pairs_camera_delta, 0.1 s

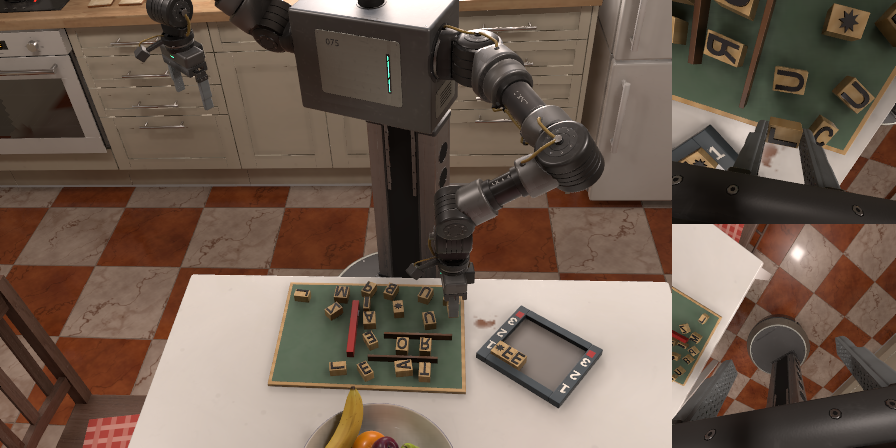R -324 -294 1594, 10 74 66, -66 -45 60, 110. L 256 177 1549, 10 74 66, 0 -66 75, 35. Camera 1999, -10 -74 -66

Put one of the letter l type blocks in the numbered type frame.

R: position x=+0 y=+0 z=+0 | L: position x=+6 y=-5 z=-14 rotation rx=-0.7 ry=-5.2 rz=-4.6 grip=-6
